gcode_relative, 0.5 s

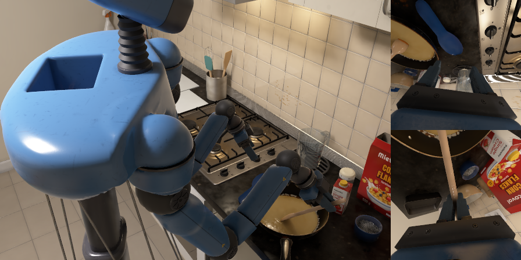R 599 36 190, 67 -16 -73, 50 82 27, 12. L 415 386 168, 49 -2 -87, 4 100 0, 70. Base. Camera 108 -810 1066, 6 84 -55, 100 -8 -2

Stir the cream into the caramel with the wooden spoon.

T1 G91 G1 X-40.5 Y16.8 Z0.1 A0.0 B0.0 C0.0 S0.2
